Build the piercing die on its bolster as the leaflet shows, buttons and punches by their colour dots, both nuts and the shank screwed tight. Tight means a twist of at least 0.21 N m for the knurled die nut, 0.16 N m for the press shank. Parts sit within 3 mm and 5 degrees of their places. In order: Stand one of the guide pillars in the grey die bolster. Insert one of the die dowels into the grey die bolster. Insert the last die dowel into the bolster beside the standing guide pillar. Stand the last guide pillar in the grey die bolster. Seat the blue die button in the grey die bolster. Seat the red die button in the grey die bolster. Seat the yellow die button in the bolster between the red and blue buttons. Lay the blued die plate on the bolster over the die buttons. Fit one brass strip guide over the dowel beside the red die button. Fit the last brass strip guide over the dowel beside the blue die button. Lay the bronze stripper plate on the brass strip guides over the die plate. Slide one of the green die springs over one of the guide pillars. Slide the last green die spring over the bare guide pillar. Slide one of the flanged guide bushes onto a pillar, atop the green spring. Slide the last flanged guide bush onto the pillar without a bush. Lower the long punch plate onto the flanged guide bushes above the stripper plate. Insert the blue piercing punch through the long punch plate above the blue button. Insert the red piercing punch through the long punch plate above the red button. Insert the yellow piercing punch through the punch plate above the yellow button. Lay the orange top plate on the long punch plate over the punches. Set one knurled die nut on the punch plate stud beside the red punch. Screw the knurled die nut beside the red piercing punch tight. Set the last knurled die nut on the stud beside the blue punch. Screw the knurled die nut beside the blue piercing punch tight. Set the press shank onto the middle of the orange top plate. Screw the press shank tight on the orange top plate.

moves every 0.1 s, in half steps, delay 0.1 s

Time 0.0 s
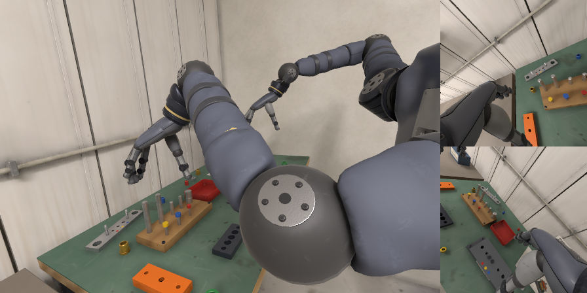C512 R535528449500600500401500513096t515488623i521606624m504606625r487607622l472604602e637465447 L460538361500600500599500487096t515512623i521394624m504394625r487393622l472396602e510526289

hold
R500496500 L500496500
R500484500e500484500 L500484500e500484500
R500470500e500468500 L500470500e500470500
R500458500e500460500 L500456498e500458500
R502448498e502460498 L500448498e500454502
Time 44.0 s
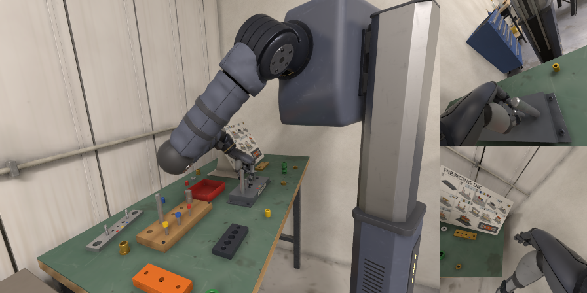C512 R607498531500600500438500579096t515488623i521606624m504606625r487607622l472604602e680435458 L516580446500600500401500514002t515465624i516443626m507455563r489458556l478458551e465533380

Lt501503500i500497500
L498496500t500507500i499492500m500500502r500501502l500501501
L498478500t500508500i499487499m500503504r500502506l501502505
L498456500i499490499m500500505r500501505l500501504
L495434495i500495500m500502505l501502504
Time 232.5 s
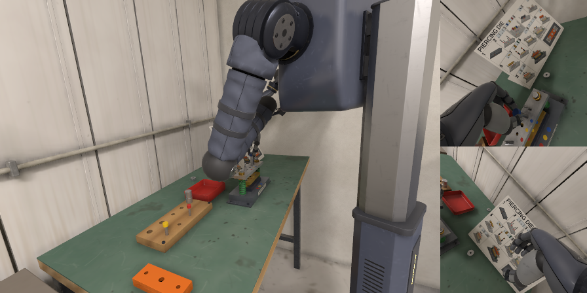C512 R550523525500600501402500521039t515520624i521574625m504574626r488575622l472576609e652472508 L525556462497600500553502415004t517466624i516439625m507455563r490457556l478458551e493541384

L500510500
L500512500
L500512500
L500510500e493498496
L500510500
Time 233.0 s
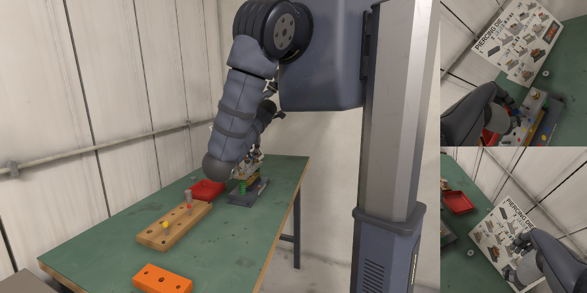C512 R550523525500600501402500521039t515520624i521574625m504574626r488575622l472576609e652472508 L525559462497600500553502415004t517466624i516439625m507455563r490457556l478458551e493541382

L500510500
L500510498
L500510500
L500512500
L500512500
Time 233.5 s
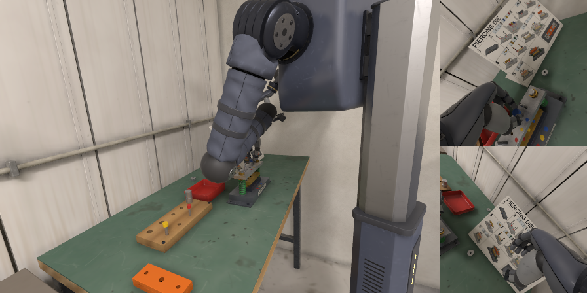C512 R550523525500600501402500521039t515520624i521574625m504574626r488575622l472576609e652471508 L525562462497600501553502415004t517466624i516439625m507455563r490457556l478458551e492541381

L498510500
L500510500
L500510500t500485495
L500510500
L500510500
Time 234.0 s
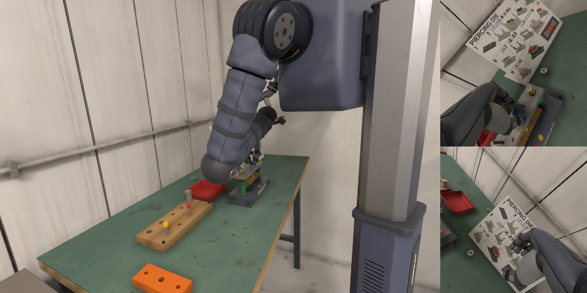C512 R550523525500600501402500521039t515520624i521574625m504574626r488575622l472576609e652471508 L525565462497600500553502415004t517466624i516439625m507455563r490457556l478458551e492542380

L500508500
hold
hold
L500502500t501488496i501512496
Lt500496499i500504499
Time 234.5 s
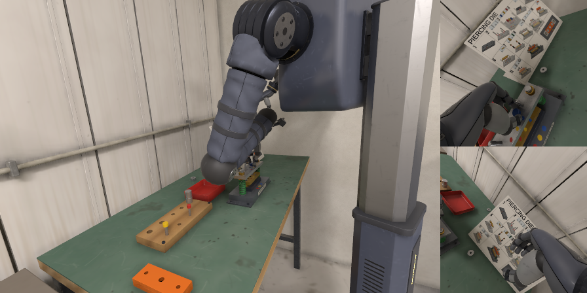C512 R550523525500600501402500521039t515520624i521574625m504574626r488575622l472576609e652471508 L525566462497600501553502415004t516466624i516439625m507455563r490457556l478458551e492542379

Lt500501500i500499500
Lt500502500i501498500
Lt500504500i500497500
Lt500505500i500496500
Lt499508500i499494500m500501505r500502504l501502503
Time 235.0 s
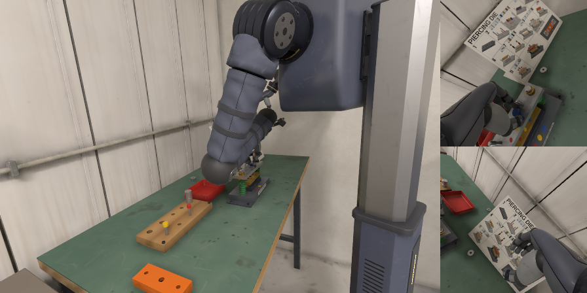C512 R550523525500600501402500521039t515520624i521574625m504574626r488575622l472576609e652471508 L525566462497600501553502415008t516468624i516436625m507455563r490457556l478458551e492542379

Lt499508501i499494500m500502507r500501503l501503505
Lt499508501i499494500m500502508r500502507l500501503
Lt499506501i499497500m500500506r500500504l500501505
Lt499506501i500501500m500499504r500500504
Lm500500502r500500502l501501504
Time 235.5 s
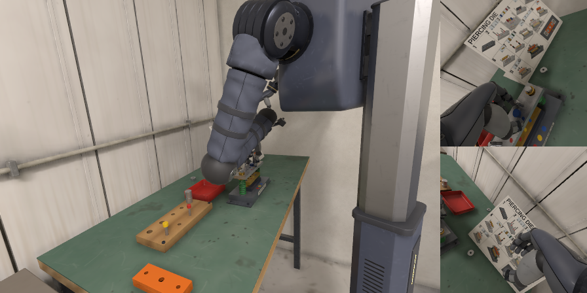C512 R550523525500600501402500521039t515520624i521574625m504574626r488575622l472576609e652471508 L525566462497600501553502415017t515475624i515429625m507458571r490459562l478460555e492542379

Lm500499502r500500502
L500500498
L500498498i500501500r500501501
L498480500t500501500r500501501
L492458500500498500500t500497500
L469450500500496500500
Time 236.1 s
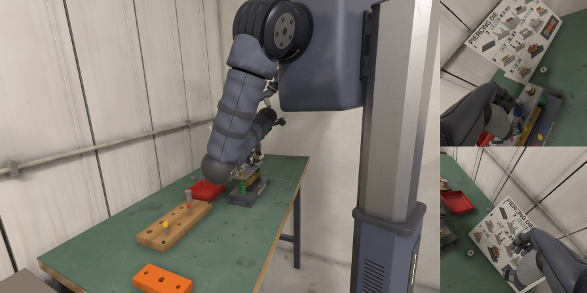C512 R550523525500600501402500521039t515520624i521574625m504574626r488575622l472576609e652471508 L525565462497600500553502415021t514479625i515431625m507456574r490460565l479461559e492542380

L441454500500492500500t501497499e465484503
L416474499500490498500e450480485
L400494498500490498500t500499500
L395506492500490500500
L399512485500490500500
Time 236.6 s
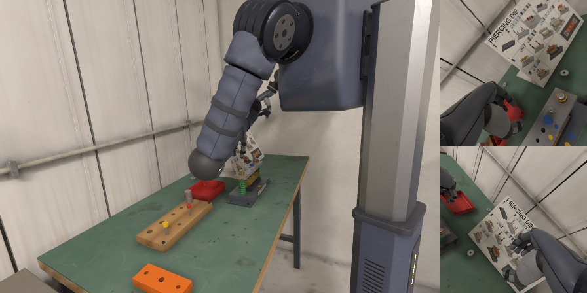C512 R550523525500600500402500521039t515520624i521574625m504574626r488575622l472576609e652471508 L511556462498600501559501419017t515476624i515431625m507456574r490460566l479461559e483538378

L406516470500490500500
L412516453500490500500
L423514437500490500500e461466414
L434514425500490500500e465460405
L444512415500490500500e472456398
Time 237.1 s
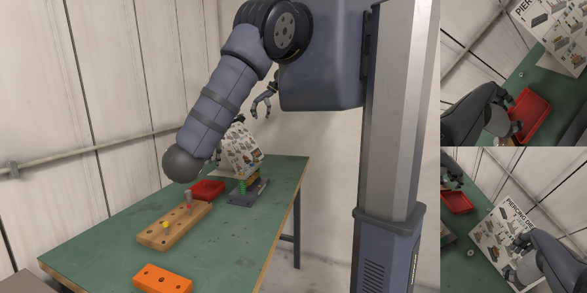C512 R550523525500600500402500521039t515520624i521574625m504574626r488575622l472576609e652471508 L483560451499600500567501425017t515475625i515431625m507456574r490460566l479461559e472531359

L454512409500490500500e479448395
L463512404500490500500e481436396
L467512403500490500500
L467516403500490500500
L468522408500490498500
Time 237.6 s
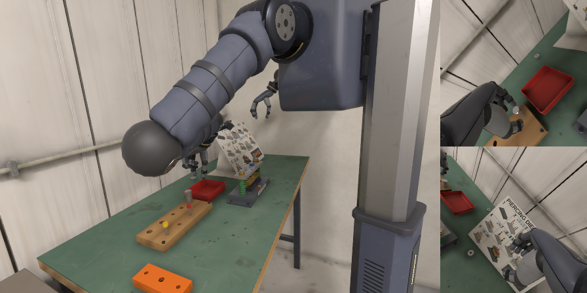C512 R550523525500600500402500521039t515520624i521574625m504574626r488575622l472576609e652471508 L471563426499600500573501432017t515475625i515431625m507456574r490460566l479461559e466515331

L474530421498490498500
L479536436498492500500
L486540458500494500500
L493538476500496500500
L496522491
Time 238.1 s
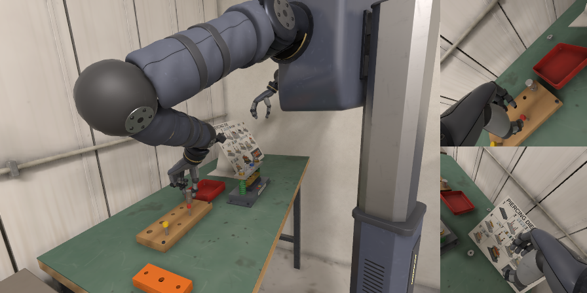C512 R550523525500600501402500521039t515520624i521574625m504574626r488575622l472576609e652471508 L465570408500600500578500437017t515475625i515431625m507456574r490460566l479461559e464497317

hold
L500500500
hold
L502502500
L502512502500498500500
L500524502
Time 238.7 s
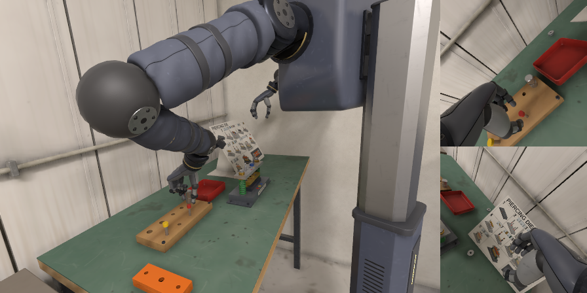C512 R550523525500600501402500521039t515520624i521574625m504574626r488575622l472576609e652471508 L465574406500600500579500438017t515475625i515431625m507456574r490460566l479461559e465497316

L500526502
L500522502
L500512500
hold
hold
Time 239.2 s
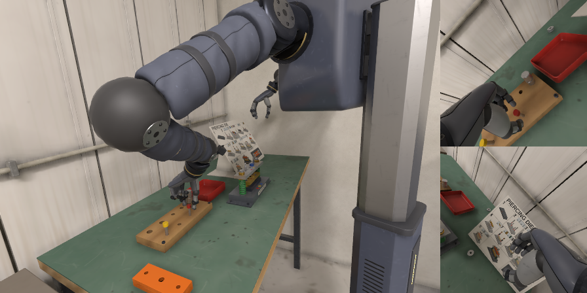C512 R550523525500600501402500521039t515520624i521574625m504574626r488575622l472576609e652471508 L464580406500600500579500439017t515475625i515431625m507456574r490460566l479461559e468502317

hold
Lt500495500i500504500
hold
Lt500495500i500504500
Lt500495500i500504500
Lt500495500i500504500
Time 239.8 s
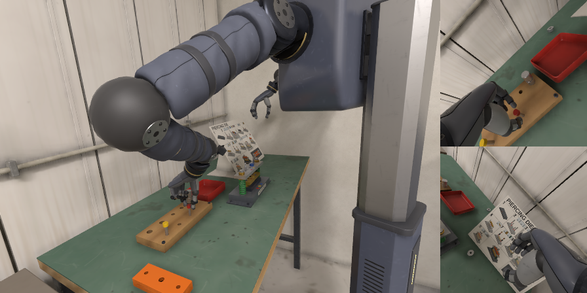C512 R550523525500600501402500521039t515520624i521574625m504574626r488575622l472576609e652471508 L464580406500600500579500439010t515470625i515435625m507456574r490460566l479461559e468502317

Lt500495500i500504500
Lt500495500i500504500
Lt500495500i501504500
Lt500497499i500503499
Lt501491497i502509497m500500498r500500499l500500499
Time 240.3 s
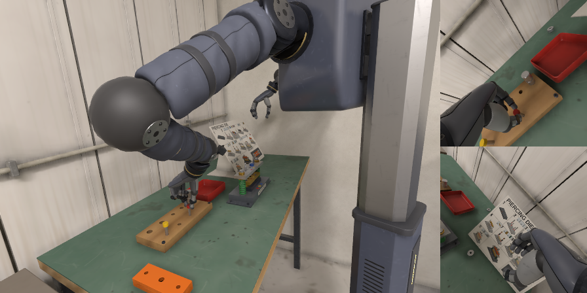C512 R550523525500600501402500521039t515520624i521574625m504574626r488575622l472576609e652471508 L464580406500600500579500439002t515465625i516439626m507456574r490460566l479461559e468502317

Lt501485494i502515494m500500497r500500497l501500497
Lt502483493i503516494m500500497
Li503516494m500500497r500500497l501499497
Lm500500497r500500497l501500497
Li502516494m500500497l500500498
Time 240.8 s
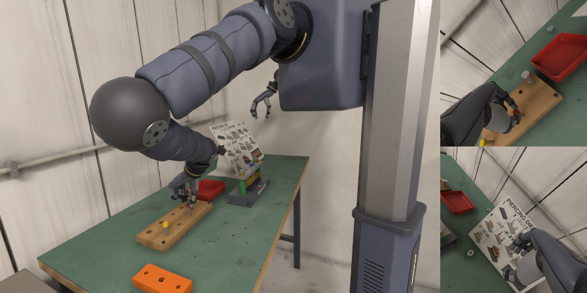C512 R550523525500600501402500521039t515520624i521574625m504574626r488575622l472576609e652471508 L464580406500600500579500439000t515463624i517440625m507456570r490460562l479461556e468502317

Lt502484495m500500497r500500497l500500498
hold
L500490500m500500497r500499497l500499498
L500472500
L500450502m500500497l500499498e479468504
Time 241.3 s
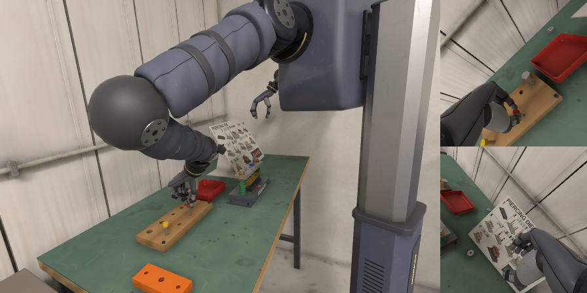C512 R550523525500600501402500521039t515520624i521574625m504574626r488575622l472576609e652471508 L464578406500600500579500439000t515463624i516440625m507456566r490459558l479460553e467502317

L501432506498500500500e470458506
L501422523t502484494m500499498r500499499l500499499
L502420547
L504434570
L506452589r499499499l500499500
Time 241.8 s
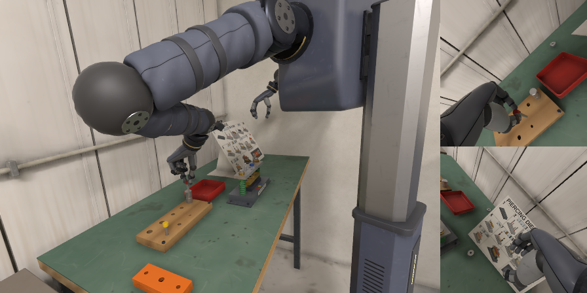C512 R550523525500600501402500521039t515520624i521574625m504574626r488575622l472576609e652471508 L465559413500600500579500439001t515463624i516440625m507455563r490458557l478459551e462497320

L507468602
L509480606
L511486606
L511488606
L517488604e510536617
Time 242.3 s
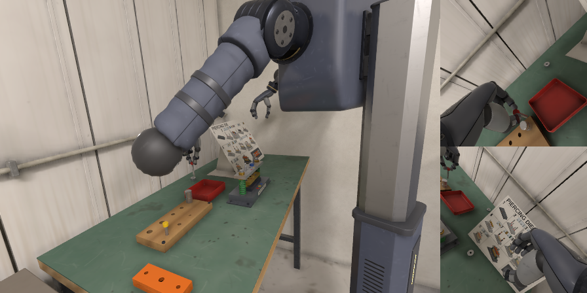C512 R550523525500600501402500521039t515520624i521574625m504574626r488575622l472576609e652471508 L467552441500600499579499439001t515463624i516440625m507455563r490458556l478458551e465521347

L528486600e513524615
L548484586
L570482564
L589482533
L600482500
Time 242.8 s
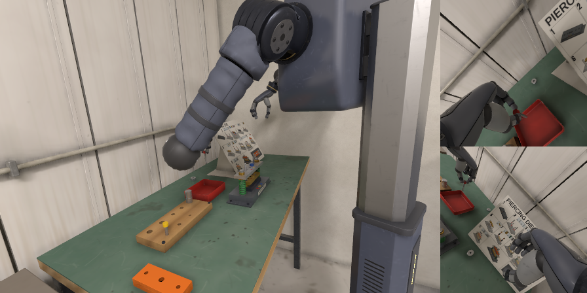C512 R550523525501600501402500521039t515520624i521574625m504574626r488575622l472576609e652471508 L479548464500600499579499439001t515463624i516440625m507455563r490458556l478458551e470529377

L587486483
L557492481
L536498485
L529498488e507504506
L533496489500502500500e519510506
